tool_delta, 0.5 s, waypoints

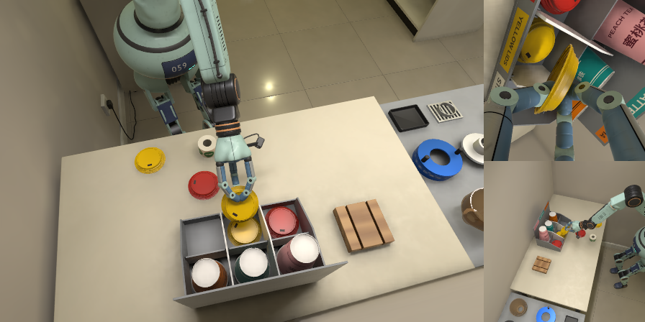R -4 688 283, 16 62 -77, 12 -79 -61, 3, tips 0 -16 145, 6 3 146, -5 3 146. Base. Camera 823, 0 88 48, 100 0 0

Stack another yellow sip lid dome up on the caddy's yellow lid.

R500494563504500500498t500507496i488493492m513493491 B500500500
